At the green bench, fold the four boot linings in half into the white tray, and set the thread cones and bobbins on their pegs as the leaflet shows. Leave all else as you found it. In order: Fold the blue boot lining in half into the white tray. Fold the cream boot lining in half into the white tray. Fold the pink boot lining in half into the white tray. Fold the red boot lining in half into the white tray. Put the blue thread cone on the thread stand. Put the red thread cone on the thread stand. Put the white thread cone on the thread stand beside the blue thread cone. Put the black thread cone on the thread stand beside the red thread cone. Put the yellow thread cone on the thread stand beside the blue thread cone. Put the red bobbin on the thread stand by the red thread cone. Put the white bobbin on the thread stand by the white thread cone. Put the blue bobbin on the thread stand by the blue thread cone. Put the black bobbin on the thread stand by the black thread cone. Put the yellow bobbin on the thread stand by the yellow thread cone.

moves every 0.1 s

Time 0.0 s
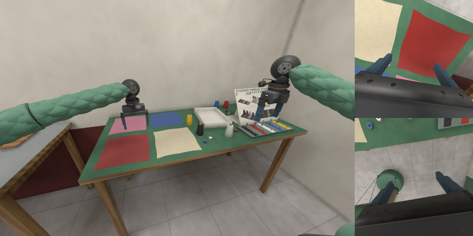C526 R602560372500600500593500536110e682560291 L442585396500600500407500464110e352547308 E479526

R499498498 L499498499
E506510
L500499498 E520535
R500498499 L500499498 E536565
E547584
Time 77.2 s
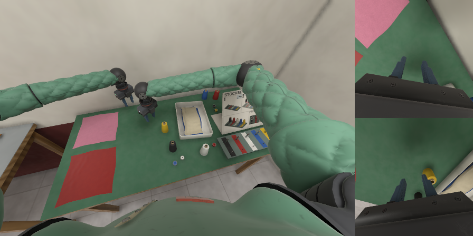C551 R455646370500600500561500579041e581569371 L412646403500600500562499579041e335567307 E492550

R468498504500488500500 L456498485500488500500
R467499505500487500500 L454498485500487501500e483498477
R467500505500487500500 L455499485500487501500e484497477
R468500505500487501500 L456499484500488500500e485500476
R466500505500487501500 L455500483500487500500e485500475
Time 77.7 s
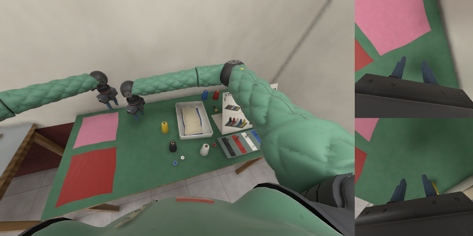C551 R437646373500600499540501591041e564569373 L388646395500600500541500591041e324565290 E492550

R464500505501487500500 L456500483500487500500e486499475
R464501505501487500500 L457500483500487500500e488500477
R463501506500487501500 L455500482500487500500e488500475
R461502506500487501500 L455502481500487500500e490500478
R460501507501487501500 L455502482500486500500
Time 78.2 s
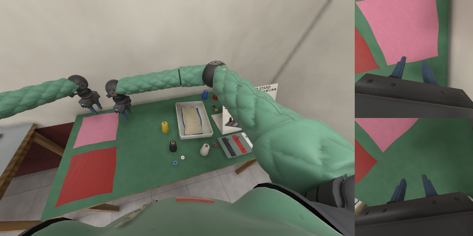C551 R417647377500600500517500599041e544570372 L364647386500600500518500598041e316563274 E492550

R459502507501486500500e451503491 L455502481500486501500
R459502507500486500500e450502489 L456501481500486501500
R458501506500486501500 L457501481500486500500
R457502507501486501500 L457502481500486500500
R456504507501487500500 L458504481500486500500
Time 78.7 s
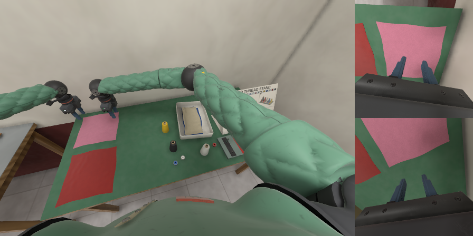C550 R396649381500600500493500600041e520571367 L342649378500600500494500600041e310561258 E492550

R457508506501487500500 L461508482500487500500
R464519505500489501500e448515475 L467519485500489500500e500504497
R474531504500492501500 L476530489500492501500
R486537503501495501500 L487535494500495501500
R496536501 L497535497
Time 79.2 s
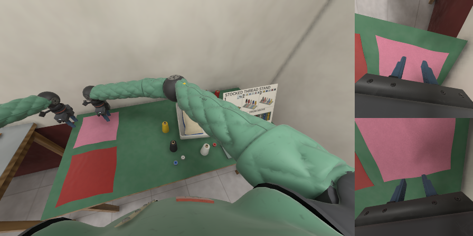C550 R379664384500600499475501597041e501578357 L326664372500600500476500597041e310563253 E492550

R502530499 L501529499
R503524499 L502524499
R502518498e483514487 L501517499
R501512499e483509488 L501512498
R501505499 L501505499
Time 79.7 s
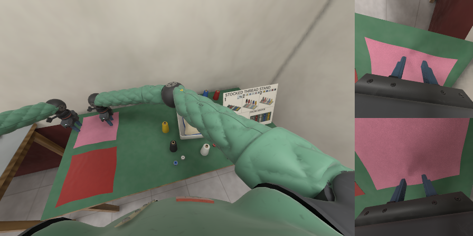C550 R379676384500600500476500597041e498585354 L326676371500600500476500597041e311568255 E492550

hold
hold
hold
hold
hold
R502497499 L503498499
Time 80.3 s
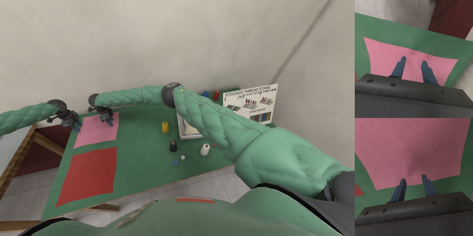C550 R379676384500600500476500597041e498585354 L326676371500600500476500597041e311568256 E492550

hold
R502498500
hold
R502498499
hold
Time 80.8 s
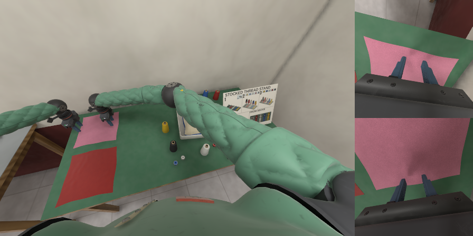C550 R379676384500600500476500597041e499585354 L327676371500600500476500597041e311568256 E492550

R502502499 L501501499
R502507498 L501506498
R501510498 L501509498
R501509498 L501510498
R501508499 L501508499
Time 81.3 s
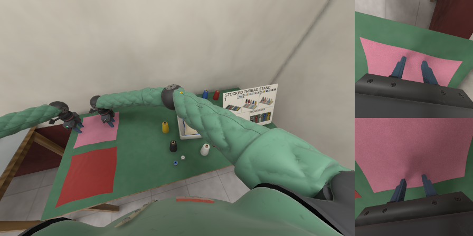C550 R379679384500600500475500597041e498588353 L327679371500600500476500597041e311569257 E492550

R502507499 L501506499
R502504498 L502504499
R502502499 L502503498
R501501499
hold
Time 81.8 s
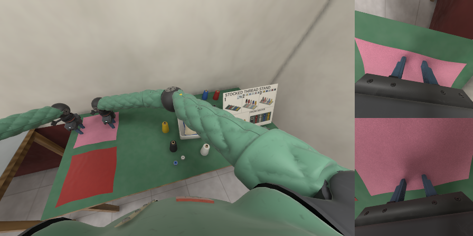C550 R379683384500600500476500597041e497590352 L327683371500600500476500597041e312571257 E492550

R501499499
hold
R501499499500500500497 L501499499500500500497
hold
R501499499500500500497
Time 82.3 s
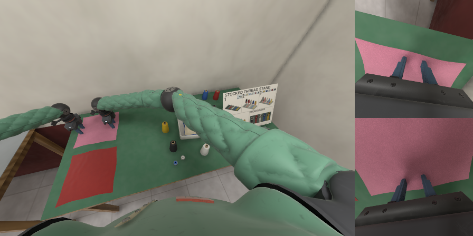C550 R379683384500600500475500597038e497590352 L327683371500600500476500597039e312571257 E492550

L501499499500500500497
R501499499500500500497
L501499499500500500497
R502499499500500500497
L501499499500500500497
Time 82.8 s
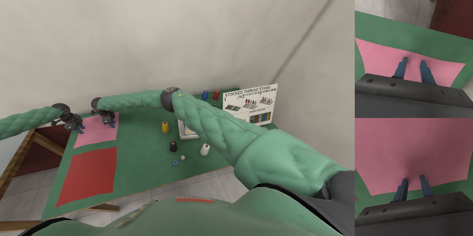C550 R379683384500600500475500597031e497590352 L327683371500600500476500597032e312571257 E492550

R502499499500500501497
L501499499500500500497
R502499500500500500497
L501499499500500500497
R501499499500500500497
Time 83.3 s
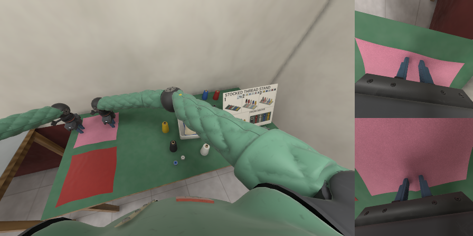C550 R379683384500600500475500597024e497590352 L327683371500600500476500597027e312571257 E492550

L501499499500500500497
R502499499500500500497
L501499499500500500497
R502499499500500500497
L501499499500500500497
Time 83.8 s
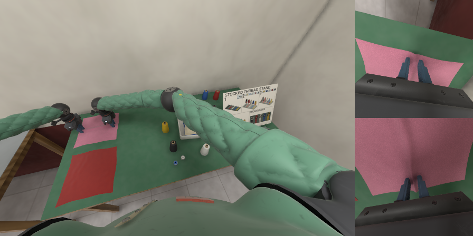C550 R379683384500600500475500597019e497590352 L327683371500600500476500597022e312571257 E492550

R501499499500500500497
L501499498500500500497
R502499499500500500497
L501499499500500501497
R502499500500500500497
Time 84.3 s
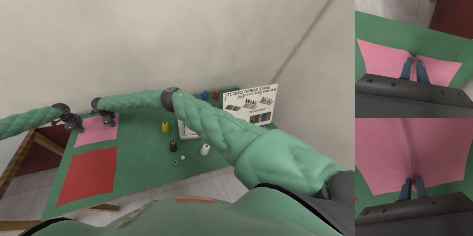C550 R379683384500600500475500597014e497590352 L327683371500600501476499597015e312571257 E492550

L501500499499500500497
R501499499500500500497
L501500498500500500497
R502499499500500500497
L501500498500500500497
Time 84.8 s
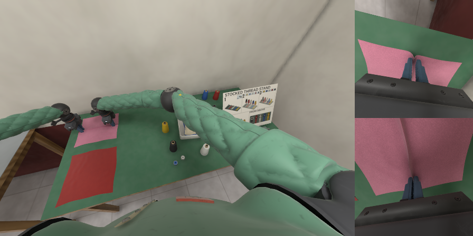C550 R379683384500600500475500597002e497590352 L327683371500600500476500597006e312571257 E492550

R502499500500501500497
L500500499500500501497
Le503502510
R502499499500500500506
hold
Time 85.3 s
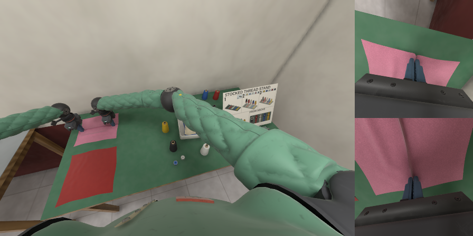C550 R379683384500600500476500597002e497590352 L327682371500600501476499597002e311570258 E492550

hold
L501499498500500500506
hold
hold
R501493500 L500494499
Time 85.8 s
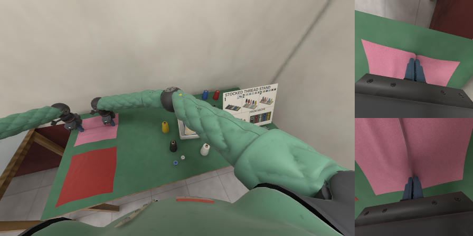C550 R379682384500600500476500597002e497590352 L327682371500600501476499597002e312570258 E492550

R502487500 L501487499
R502479499e493492498 L501478499
R502472498e494488500 L501472499
R502464499e495486501 L501464499
R502460499e496484502 L503459499
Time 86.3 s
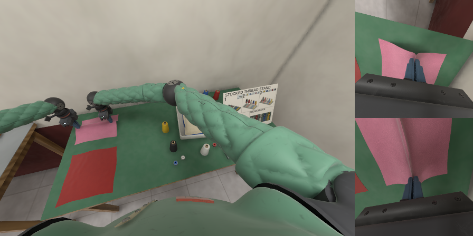C550 R379669384500600500476500597002e500583355 L327669371500600501476499597002e310566254 E492550

R504458499e498483503 L503457500
R506458499500501500500e501483504 L506458501499501500500
R509459499e503484505 L508459502499502500500
R512462498500502500500e504484506 L510461502500502500500
R511467498 L510468501
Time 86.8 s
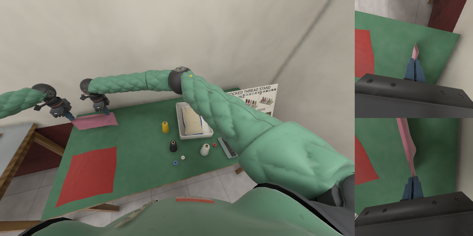C550 R383648384500600500478500598002e507571362 L330648372500600500478500598002e309560251 E492550

R509476498500501500500 L508476501500501500500
R505487499 L504487500
L502495500500501500500
hold
hold
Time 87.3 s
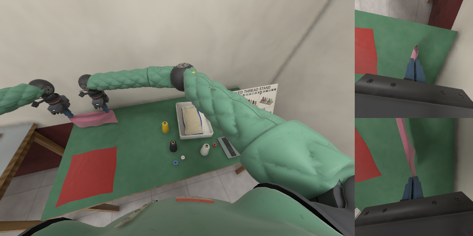C550 R384644384500600500478500598002e509568363 L332644372500600500479500598002e309559250 E492550

hold
hold
hold
hold
R511495498500503500500 L509494502500502500500
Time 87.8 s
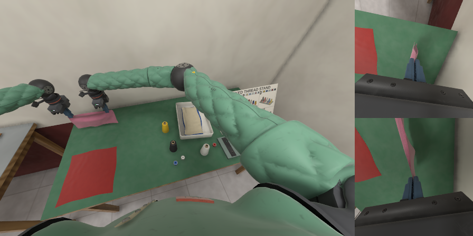C550 R385644383500600500479500598002e509568363 L332644372500600500480500598002e309558250 E492550

R522490497500505500500 L520490506500505500500
R535485498500508500500e526496510 L533485512500508501500
R543482497500510500500e533493512 L541482515500510501500
R547480496499511500500e537493512 L545480516500511500500
R546481495499511500500e535495510 L544481514500510500500
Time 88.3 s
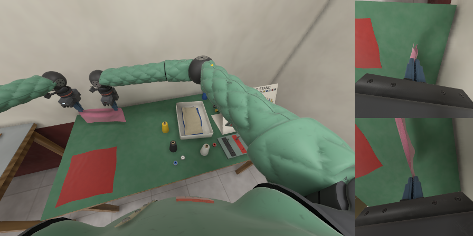C551 R404636382499600500495500600002e528564370 L350636380500600500496500600002e310558259 E492550

R544481495500511499500e535495508 L543481515500510500500
R543481495500510499500e535496506 L543481515500511500500
R543482495499510499500e536495505 L544481515500511500500
R543482495499511500500e535495504 L544481515500510500500
R543483495499511500500e536496503 L545482515500510500500
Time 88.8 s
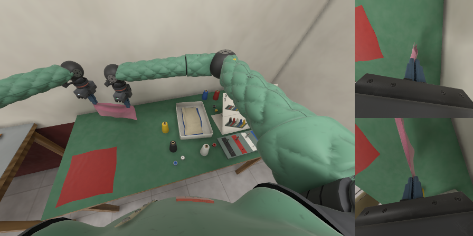C551 R425629380500600500513500599002e551559374 L371629387500600500513500599002e315558274 E492550

R542482495500511500500e534494502 L546482515500511500500
R541486495500510499500e532496501 L546486514500511500500e519501538
R541486495500511499500e533496499 L547486514500511500500e520499539
R541489494499511500500e534498498 L547489514500511500500e521502537
R541491494499511500500 L547491514500511499500e523502538
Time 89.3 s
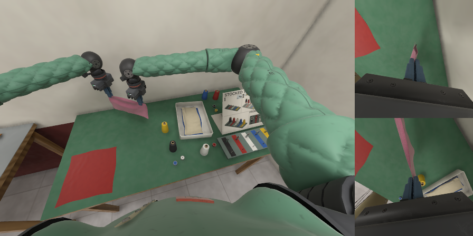C551 R448621377500600500535500594002e572555374 L397621396500600500535500594002e323557291 E492550

R540493494500511500500 L548493514500511499500
R539495494500511500500 L549494513500511500500
R539496494500511499500 L549496512500511500500
R539498494500512499500e532501493 L549498513501512500500
R537500494500512500500e532501492 L548500512501512500500
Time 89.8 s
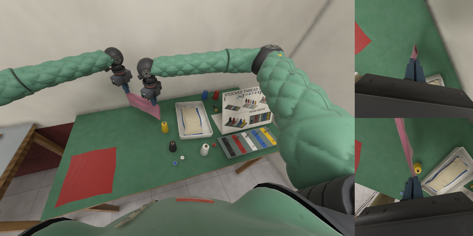C551 R468619374500600500554500584002e592554370 L422620403500600500554500584002e335557308 E492550

R536501494500511500500 L548501511500511500500
R535501494499511500500 L548501511500511500500e534504535
R535501494499511500500 L549500511501511500500e535502534
R535501494500511500500 L549500511501511500500
R535501495500511499500 L549501510500511500500
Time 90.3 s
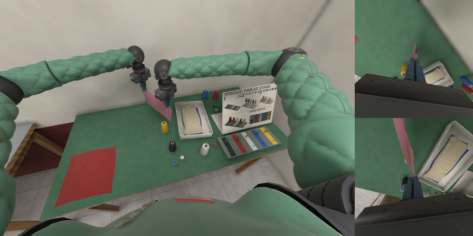C551 R486620372500600500570500571002e610554364 L448620410500600500570500571002e350557325 E492550

R533501496500511499500e528500488 L548501509500511500500
R533502495500511500500 L548502509500511500500
R532501496500511500500 L548501509500511500500
R532501496500511500500 L549502508501511500500e544506527
R531501497500511500500 L548501508501511500500e544503525
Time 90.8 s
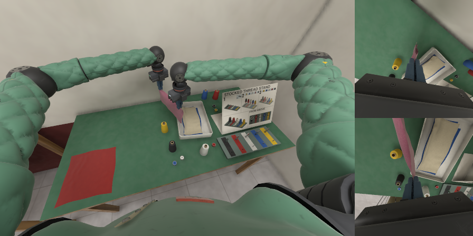C551 R501622370500600500582500557002e626554356 L471622414500600500582500557002e369559338 E492550

R531502497500511500500 L549501508500511500500e545504523
R530502497500510500500 L547501507500511500500e545506521
R529501497500510499500 L547501506501511499500e545507519
R528500498500511499500 L547500506501511499500e547507518
R528500499500511500500 L546500506501510500500e549505517
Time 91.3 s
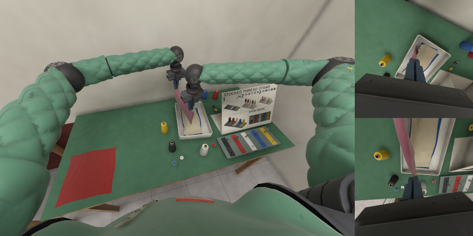C551 R519624370500600500593500537002e640555346 L499624419500600500593500537002e391560349 E492550

R529501499500511500500 L547501506500510500500e550505515
R528501499500510500500 L547500505500511500500e550504513
R528501499500510500500 L548500505501511499500e552505512
R528502500500511500500 L547502505501510499500e553506510
R528506501500511499500 L546507504500510500500
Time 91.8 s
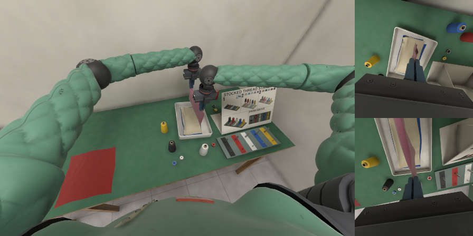C551 R535625370500600500598500518002e653555334 L525625423500600500598500518002e415560355 E492550

R526512501500509499500 L543512503501509500500
R522520501500506500500 L535520502501506500500
R517525500500503500500 L523524501501503499500
R512525500 L514526500500502499500
R507522499e502507497 L507522500e523514499
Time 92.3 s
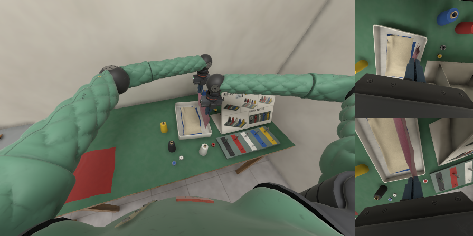C551 R545637371500600499599500510002e659559326 L539638424500600500600500510002e431567356 E492550

R504517499 L505516499
R503511499 L503510499
R502505498 L501505498
hold
L499498499
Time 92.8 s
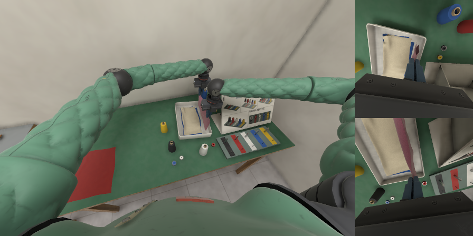C551 R546642371500600500599500510002e660560325 L541642424500600500600500510002e434570356 E492550

hold
hold
hold
R498499499
R497499499 L497498498
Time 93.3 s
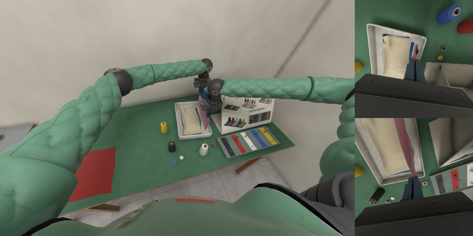C551 R546642371500600500599500510002e660560325 L541642424500600500600500510002e434570356 E492550

R497499499
hold
hold
hold
hold
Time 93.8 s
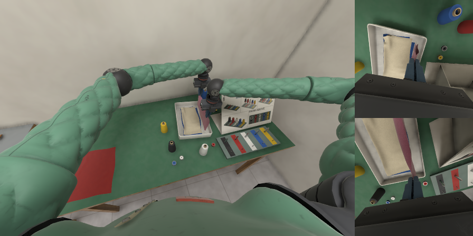C551 R546642371500600500599500510002e660561326 L540642424500600500600500510002e434570356 E492550

hold
hold
hold
hold
hold
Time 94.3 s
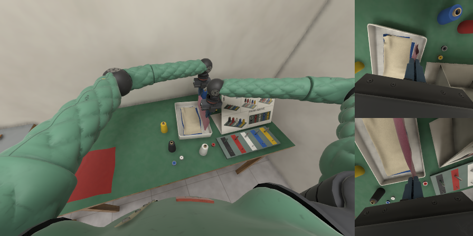C551 R546642371500600500599500510002e660561326 L540642424500600500600500510002e434570356 E492550

hold
L499499499
R497502498 L497503498
R495507498 L495507498
R491511498 L492511498
R488514498501500499500 L489514498500500499500
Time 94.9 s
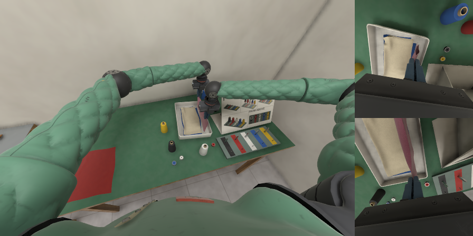C551 R543646371500600500599500510002e658562328 L538646424500600500600500510002e432572355 E492550

R487515498501500498500 L486514498501500498500
R486514497500501498500 L485514497501500498500
R484512497500500498500 L484512497500500497500
R483511497501500497500e481507518 L484510497500500497500e491510497
R483510496501500496500 L483510497500500497500
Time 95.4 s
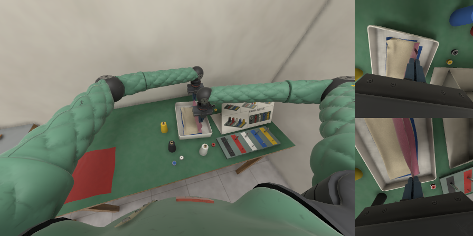C551 R535654370505600501599495510002e651567335 L530654423505600501599495510002e424577354 E492550

R483509497500500496500 L483510497500500496500
R484510497500500496500 L484510497501500496500
R484511497501500496500 L483510498501500496500
R484512497501500496500 L484511497500500496500
R484512497501500496500 L484512497500500496500
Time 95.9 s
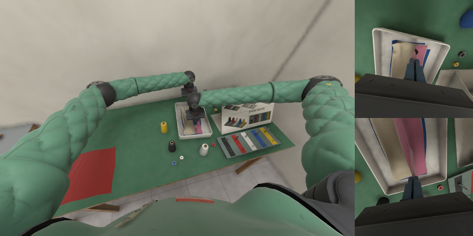C551 R527661369512599501599488510002e640571343 L522661422512599501599488510002e413582351 E492550

R484512497500500496500 L485512497501500496500
R485512497500500496500 L485511497501500495500
R485512498501500496500e475507515 L485512497501500495500
R485513498501500496500 L485513498500500496500
R486513497501500496500 L486513498500500496500
